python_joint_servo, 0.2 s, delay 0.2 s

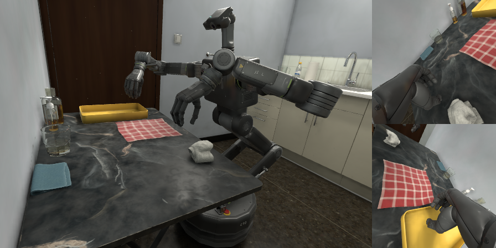R joints 91 63 -68 115 90 -63 1, 496 -196 876, 4 4 -100, 64 77 5, 32, tips 15 23 124, 21 70 125, 4 70 125, -13 71 122, -28 73 109. L joints 86 77 -59 123 75 -74 35, 478 304 893, 0 0 -100, -98 20 0, 32, tips 15 -23 124, 21 -70 125, 4 -70 125, -12 -71 122, -28 -73 110. Torso joints 156. Base. Camera 806 853 1103, -49 -81 -33, -87 49 8
right.servo_j([1.585, 1.105, -1.190, 2.010, 1.564, -1.098, 0.012])
right.gripper.move(0.032)
right.move_thumb(0.015, 0.023, 0.124)
right.move_index(0.021, 0.070, 0.125)
right.move_middle(0.004, 0.070, 0.125)
right.move_ring(-0.013, 0.071, 0.122)
right.move_little(-0.028, 0.073, 0.109)
left.servo_j([1.500, 1.340, -1.031, 2.146, 1.306, -1.288, 0.604])
left.gripper.move(0.032)
left.move_thumb(0.015, -0.023, 0.124)
left.move_index(0.021, -0.070, 0.125)
left.move_middle(0.004, -0.070, 0.125)
left.move_ring(-0.012, -0.071, 0.122)
left.move_little(-0.028, -0.073, 0.110)
torso.move(0.156)
base.move(0.000, 0.000, 0.000)

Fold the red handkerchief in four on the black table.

right.servo_j([1.586, 1.102, -1.191, 2.011, 1.562, -1.100, 0.016])
right.gripper.move(0.031)
right.move_ring(-0.013, 0.072, 0.122)
left.servo_j([1.498, 1.344, -1.031, 2.145, 1.308, -1.284, 0.601])
base.move(0.002, -0.020, 0.000)
